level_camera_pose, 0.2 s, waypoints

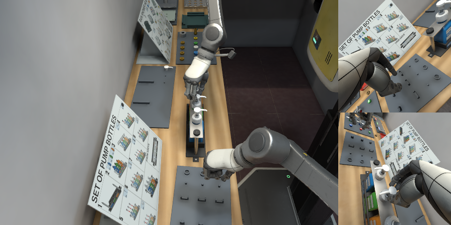R 80 715 817, 0 100 0, -69 0 -72, 19, tips 16 33 135, 26 69 136, 7 68 135, -11 47 60. L 119 747 473, 0 100 0, 95 0 -30, 12, tips 15 -31 134, 16 -71 136, 7 -47 80, -11 -44 71. Base. Camera 1760, -3 70 71, 100 4 0
R520679454500600500431500428019t500500500i500500500m500500500r500500500 L530687368500600500595500470012t500500500i500500500m500500500r500500500 B500500500

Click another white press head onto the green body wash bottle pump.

R520679454500600500431500428020i500501500m500501500 L530687368500600500595500470011i500501500
